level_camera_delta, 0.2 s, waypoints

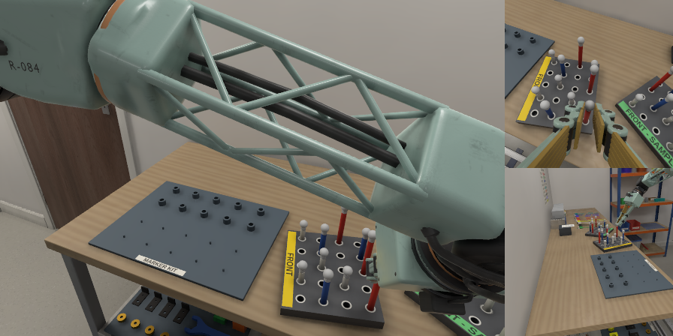R 226 409 377, 9 80 60, 99 -1 -14, 17. Base. Camera 547, 0 48 87, 100 -1 0

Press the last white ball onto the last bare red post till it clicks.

R500506500502500500484 B500500500
